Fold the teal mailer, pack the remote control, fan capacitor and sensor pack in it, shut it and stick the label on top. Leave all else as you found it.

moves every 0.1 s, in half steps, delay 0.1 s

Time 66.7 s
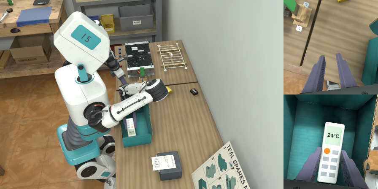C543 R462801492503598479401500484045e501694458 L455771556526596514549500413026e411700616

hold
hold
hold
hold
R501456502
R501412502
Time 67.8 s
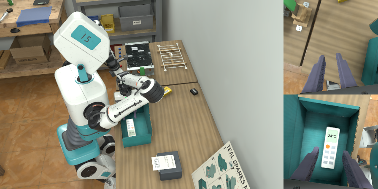C543 R462777492504598480401500484056e495683445 L454771556526596514549500413026e411700616

R499482498
hold
hold
B499500499
B498500492
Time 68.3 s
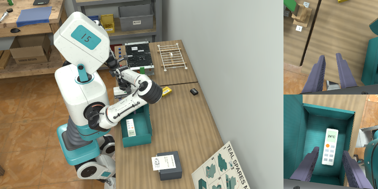C543 R462770492503598480401500484056e493681443 L455771556526596514549500413026e411700616

B495500479
B491500465
R499500498500502500500 B487501452
B484501441
L502500499 B482501433
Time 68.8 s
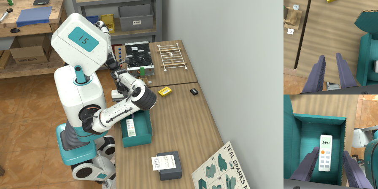C543 R457770482500598479400500497056e479681426 L457771546527596511538500407026e424700610

R499500498 B481501430
B481501429
R500500500 B482501431
B484501437
B486501446
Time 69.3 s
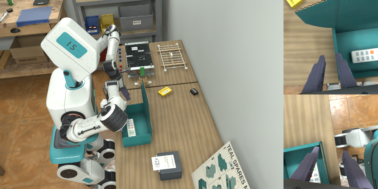C543 R442770462495598480403500524056e449681402 L460771523529596503512500401026e444700594

B489501457
B492500471
R501500502 L499500503 B496500486
hold
hold
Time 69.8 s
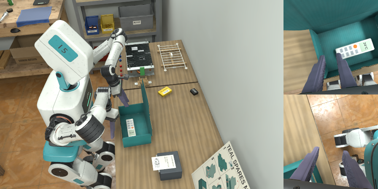C543 R433770455493598481406500535056e437681396 L458771514530595500500500400026e450700588

R501500502
hold
hold
R508498498504498498500 L503494505
R545492488519492493500 L512462530501494502500
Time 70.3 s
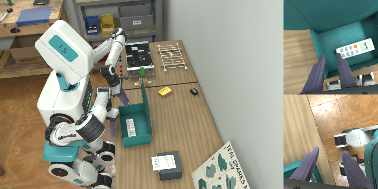C543 R434770455493598481406500535056e437681396 L458771514530596500500500400026e450700588

R584484477537484489470 L521430554501490502540
R603480470547480487500 L530416565501488502540
R607480470547480487500e436582391 L536418569501488502540
R608480472548480489500 L542422571500490500540
R608480472546480490500 L550428569501490497523
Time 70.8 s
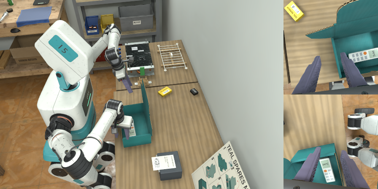C543 R458765449502598519402499519037e426697370 L466752530528596502509500400058e439699601

R609482474547478492500 L564440567502490495500e473498522
R609480478548476493500 L578454563504492494500
R609478487548476495500 L590476555502494490500
R608480496547474498500 L599500547503494488500
R603486514542476500500 L603522536504494485500
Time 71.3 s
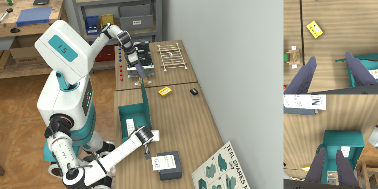C543 R491759443495576564400499494026e427716365 L489740548534594505517499401070e434702607

R595492529536482501500e587522563 L601536524505494482500
R558496526521490502500 L601546517505494482500
R521498512506496499500 L599554514503494483500e523518487
L597558510502492481500
L597558510504492480500
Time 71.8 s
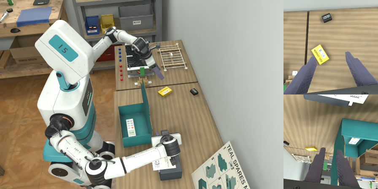C543 R504758447488564576401499485026e440719375 L513751553545589511523500403070e438706605

L598562512505492482500
L596562513504490485500
L596562513504488485500
L594562514504486485500
L593562516504486485500
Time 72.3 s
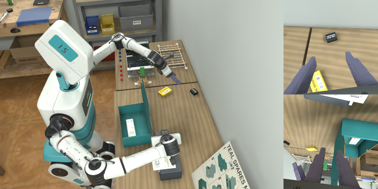C543 R504758447488564576401500485026e440719375 L540767558555581520533501406070e448714598

L593564519504486485500
L589570521503486488500
L578572521502486490500
L547548511501492493500
L517518499
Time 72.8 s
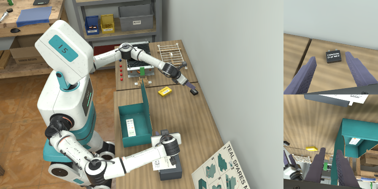C543 R504758447488564576401500485026e440719375 L562785565558575531546501411070e459724584

hold
hold
L501502497
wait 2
L502500499
hold
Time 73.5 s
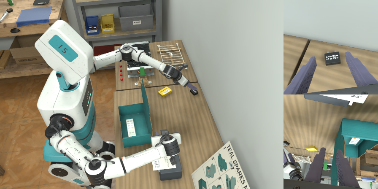C543 R504758447488564576401500485026e440719375 L563786565560574530546500411070e459726583

L501500497
hold
hold
L508528503500500500491
L519556507
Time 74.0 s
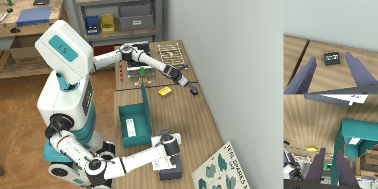C543 R504758447488564576401500485026e440719375 L564786564560574530546500411070e460726582

L525568511
L523560511
L514544507502500499500
L505526502
L500510500
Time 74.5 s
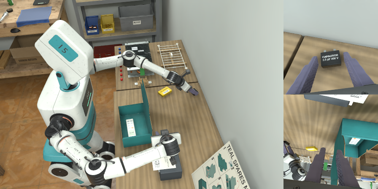C543 R504758447488564576401500485026e440719375 L569801567559574531546500411061e462734576

hold
L500500500
L500500500500500500478
hold
hold
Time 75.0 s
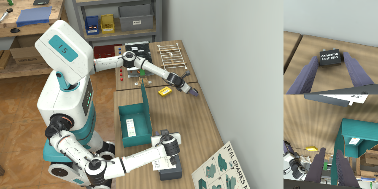C543 R504758447488564576401500485026e440719375 L569802567560574531546500411060e462735576

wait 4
L500500500500500500490
L499498503
hold
hold
hold
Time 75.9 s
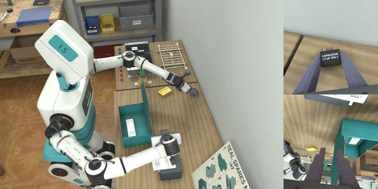C543 R504758447488564576401500485026e440719375 L569802567560574531546500411047e462735576

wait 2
L483456497497502503500
L463412491495504509500
L445400486494504511500
L434410477493504514500
L428416469493504514500
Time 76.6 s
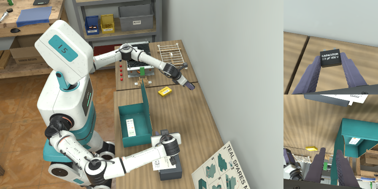C543 R504758447488564576401500485026e440719375 L560785564556578527543500410047e459726584

L427418461493504514500e480446523
L427422457495502513500
L428424454495502513500
L429426451495502513500
L430426449495502513500
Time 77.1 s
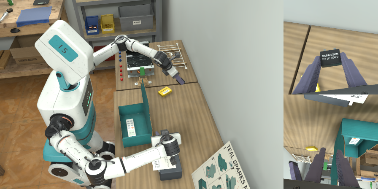C543 R504758447488564576401500485026e440719375 L540763553548586520540500408047e454713590

L432426443496500511500
L432426439498500510500
L431430437497502508500
L431432437497502508500
L433432436497500508500
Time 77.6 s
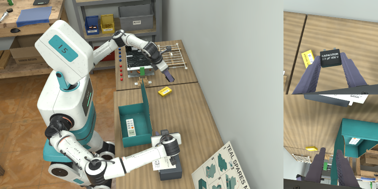C543 R504758447488564576401500485026e440719375 L520741536540590517539500408047e452700584

L435434431496500506500e492446460
L437438430498500505500e482430456
L434440429e475428452
L433444427499502503500e470430450
L434450425e471440447
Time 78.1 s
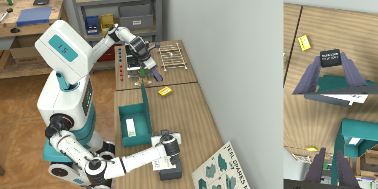C543 R504758447488564576401500485026e440719375 L502724516536592515538500408047e447682572

L434456420500502500500e466442441
L433466417501504497500e467450438
L432480415502504495500e474464439
L434500414501506493500e481474440
R500500500 L441532421503508488500
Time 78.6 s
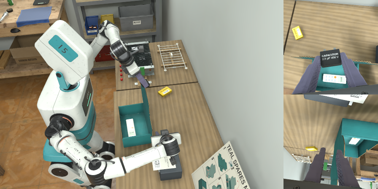C543 R504758447488564576401500485026e440719375 L483717493540590516535500406047e439670555

L449562433504512485500
L463586453506512484500
L478602471504512485500
L491612486504512485500
L499612498502512486500
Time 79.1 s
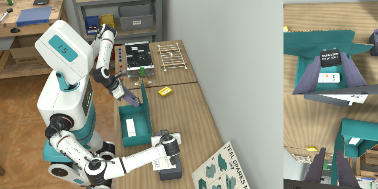C543 R504758447488564576401500485026e440719375 L474738482554582515526500403047e440670546

L504612505501512488500
L510610507501510488500
L518610505502508490500
L524600504503508492500
L516560501500506496500
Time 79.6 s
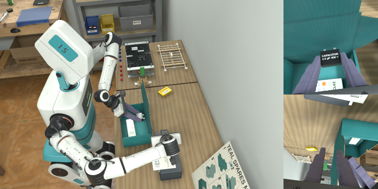C543 R504758447488564576401500485026e440719374 L477769483565575512517500401047e447678539

L504518500
hold
hold
L500530500
L499560498
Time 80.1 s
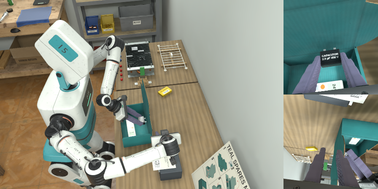C543 R504758447488564576401500485026e440719374 L479775483566574510515500401047e449681536

L499572498
L499572498
L500572500e521552470
L500568500e530566484
L498552501500500500500e527558496
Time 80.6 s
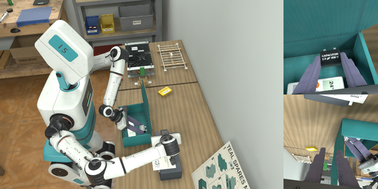C543 R504758447488564576401500485026e440719374 L479795482566574510515500401047e454693528

L498532501500500500511e518540501
L500514500e509520500
hold
hold
hold
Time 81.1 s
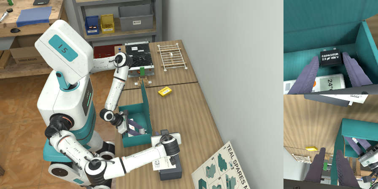C543 R504758447488564576401500485026e440719374 L479801483566574511516500401058e459702527

hold
L500456500
L500412500
L501398502
L499404507501498502500
L487424539499486507500
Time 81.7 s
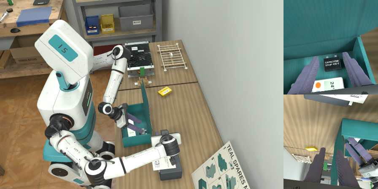C543 R504758447488564576401500485026e440719374 L479786483566574510515500401058e456693533

L471446575497476512540
L462468595497470517540
L459482603495466518540
L458492603492464521540
L456496604490462522538e481500606
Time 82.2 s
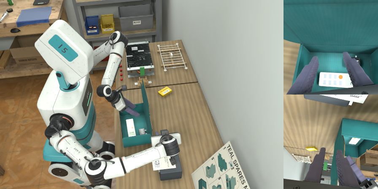C543 R504758447488564576401500485026e440719374 L471772502553582520536500407070e453685554

L455500607489462523500e469506614
L456502604486460522500
L458504605484456523500
L462508608480454524500
L469512609474450525500
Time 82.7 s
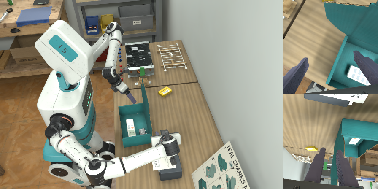C543 R504758447488564576401500485026e440719374 L459771531527594523567499426108e444689588

L479514607470444525500
L504518599464436521500
L530520589462432518500
L560518573464432512500
L588518556468434506500
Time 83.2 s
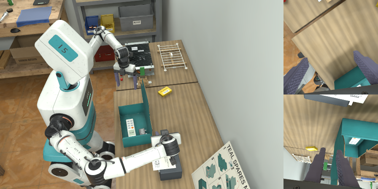C543 R504758447488564576401500485026e440719374 L458775558500600496596499473108e415714621

L604516544473440499500e491514504
L611514535479444497500e512498497
L614510527482448495500e526488490
L614512522486452493500
L616512521488456492500
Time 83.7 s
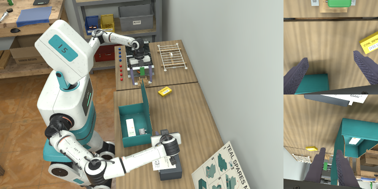C543 R504758447488564576401500485026e440719374 L484779569507595471596501527108e413718623

L614516518490458492500
L611528515494460492500
L600536511495466494500
L562526506497480495500
hold
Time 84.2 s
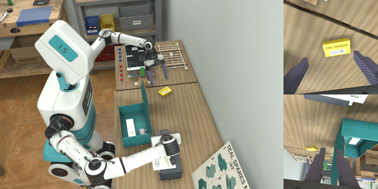C543 R504758447488564576401500485026e440719374 L513784574523592467579501561108e426717617

hold
hold
hold
hold
L505528491500502500497
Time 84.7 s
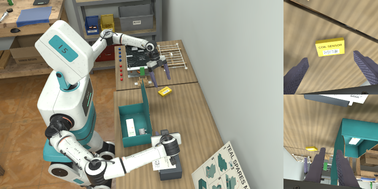C543 R504758447488564576401500485026e440719375 L516785574526591468578500563108e427717616

L510558484e522510490
L512570483500502500500e523508487
L510564484500502500500e523512487
L507546490500502500497
L503526497
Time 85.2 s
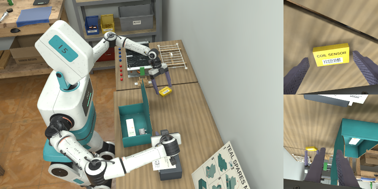C543 R504758447488564576401500485026e440719374 L518800570525591468579501561103e432720614

L500512500500500500497
hold
L500500500
L500500500500500500497
hold
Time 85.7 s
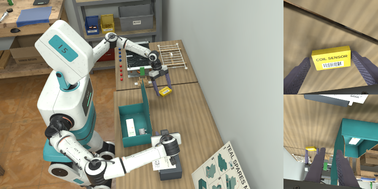C543 R504758447488564576401500485026e440719374 L518803570524591468579500561097e433721613

L500500500500500500497
hold
L500500500500500500497
hold
L500500500500500500497
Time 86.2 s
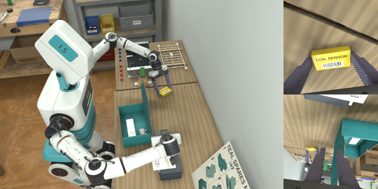C543 R504758447488564576401500485026e440719374 L518803570524591468579500561091e433721613

hold
L500500500500500500497
hold
L500500500500500500497
hold
L500500500500500500497
L500500500500500500497
L500500500500500500497
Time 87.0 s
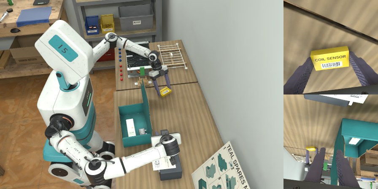C543 R504758447488564576401500485026e440719374 L518803570525591468579500561083e433721613

L500500500500500500497
hold
L494494501502498499497
L468464497506492504500
L438432494509484509500
L414428491512478512500
L399442487513474514500
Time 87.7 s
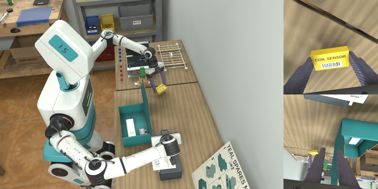C543 R504758447488564576401500485026e440719375 L509793569524594474574500568083e427718616

L395452483511472515500
L394454476511472515500
L395454469509470515500e473484508
L400456460506468513500e483478501
L409454445504466509500
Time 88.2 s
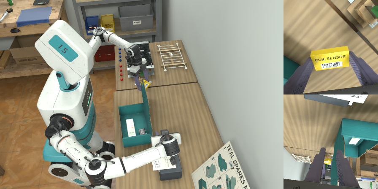C543 R504758447488564576401500485026e440719375 L481779562517598490552500585083e415714621

L419454430503466505500
L442458412499464498500
L465464397496464491500e550426450
L488476389494464487500e565412426
L508486384494464483500e576410403
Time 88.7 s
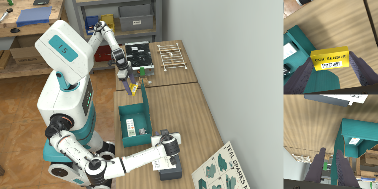C543 R504758447488564576401500485026e440719375 L465768540523597496521499598083e421701615

L522500382495464480500e582418378
L530514385498466481500e581432357
L537534395498470486500e574458351
L541546408497474488500e566486366
L527532444498484492500
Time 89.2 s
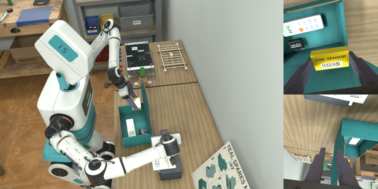C543 R504758447488564576401500485026e440719374 L474773508539592506487499599083e446681573

L508512479
hold
hold
L500532500
L499562498
